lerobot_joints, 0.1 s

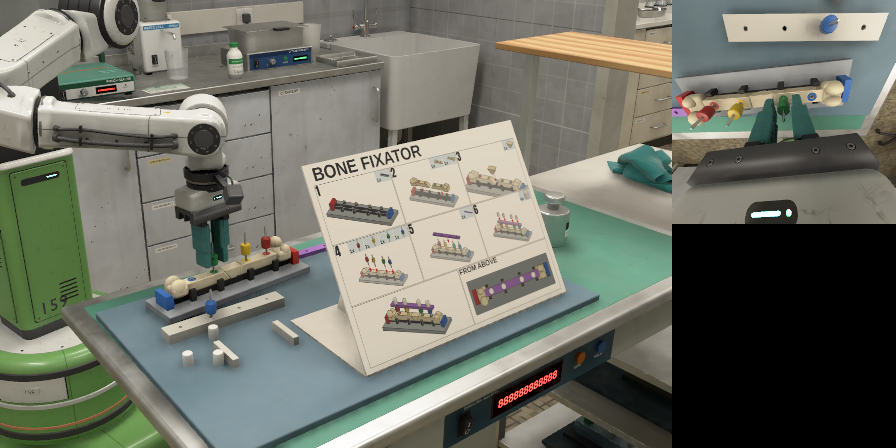R joints 68 80 -104 119 -106 83 54, 672 -49 84, 0 -1 -100, -2 -100 1, 24. Torso joints 474. Base. Camera 1583 -734 599, -63 68 -38, 73 68 0
{"j1.pos": 68.4, "j2.pos": 79.6, "j3.pos": -104.2, "j4.pos": 119.1, "j5.pos": -106.4, "j6.pos": 83.1, "j7.pos": 54.2, "grip.pos": 25, "t1.pos": 474.0, "forward.pos": 0.0, "left.pos": 0.0, "turn_left.pos": 0.0}

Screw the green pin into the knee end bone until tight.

{"j1.pos": 67.4, "j2.pos": 82.6, "j3.pos": -106.0, "j4.pos": 119.1, "j5.pos": -104.8, "j6.pos": 79.8, "j7.pos": 28.7, "grip.pos": 25, "t1.pos": 473.8, "forward.pos": 0.0, "left.pos": 0.0, "turn_left.pos": 0.0}
